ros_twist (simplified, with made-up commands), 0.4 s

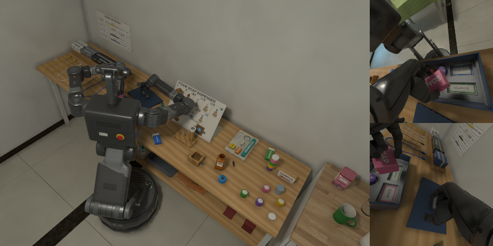R 485 -54 121, -5 9 -99, 79 61 1, 29, tips 15 16 124, 15 77 125, 7 43 74, -10 40 66, -22 39 60. L 411 116 145, 22 0 -98, 98 -3 22, 31, tips 16 -16 124, 16 -77 125, 6 -45 62, -10 -43 56, -22 -42 51. Base. Camera -1051 -477 1482, 69 4 -72, 13 -99 8

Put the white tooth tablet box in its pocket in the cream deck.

right_twist: {linear: {x: 0.166, y: -0.149, z: -0.037}, angular: {x: -0.09, y: 0.00, z: -1.37}}
right_gripper: {position: 0.029}
right_thumb: {thumb_x: 0.000, thumb_y: 0.000, thumb_z: 0.000}
right_index: {index_x: 0.000, index_y: 0.000, index_z: 0.000}
right_middle: {middle_x: 0.000, middle_y: 0.000, middle_z: 0.000}
right_ring: {ring_x: 0.000, ring_y: 0.000, ring_z: 0.000}
right_little: {little_x: 0.000, little_y: 0.000, little_z: 0.000}
left_twist: {linear: {x: -0.012, y: -0.098, z: -0.036}, angular: {x: -0.03, y: -0.08, z: -1.02}}
left_gripper: {position: 0.015}
left_thumb: {thumb_x: 0.000, thumb_y: 0.000, thumb_z: 0.000}
left_index: {index_x: 0.000, index_y: 0.000, index_z: 0.000}
left_middle: {middle_x: 0.000, middle_y: 0.000, middle_z: 0.000}
left_ring: {ring_x: 0.000, ring_y: 0.000, ring_z: 0.000}
left_little: {little_x: 0.000, little_y: 0.000, little_z: 0.000}
cmd_vel: {linear: {x: 0.000, y: 0.000}, angular: {z: 0.000}}
